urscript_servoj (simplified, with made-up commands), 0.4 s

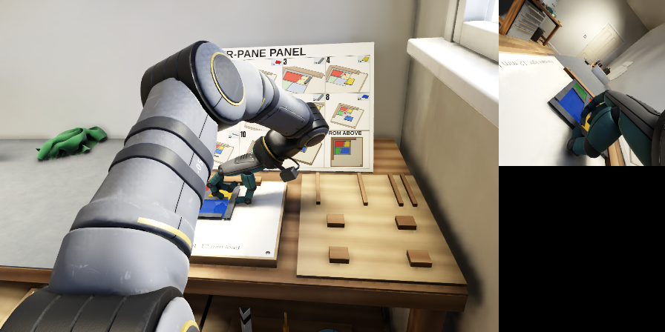R joints -3 60 -27 67 -108 -89 51, 551 35 882, 0 26 -97, 2 97 26, 12, tips 14 22 90, 15 56 92, 5 37 62. Torso joints 540. Base. Camera -72 -123 1269, 88 16 -44, 14 -99 -7
servoj([-0.0459, 1.0393, -0.4720, 1.1679, -1.8781, -1.5505, 0.8949])
rq_move(217)
set_thumb([0.014, 0.022, 0.090])
set_index([0.015, 0.056, 0.092])
set_middle([0.005, 0.037, 0.062])
set_torso([0.540])
set_base([0.000, 0.000, 0.0000])

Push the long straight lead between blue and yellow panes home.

servoj([-0.0549, 1.0373, -0.4693, 1.1685, -1.8739, -1.5412, 0.9001])
rq_move(215)
set_thumb([0.015, 0.022, 0.090])
set_index([0.015, 0.056, 0.091])
set_base([0.000, 0.000, 0.0001])
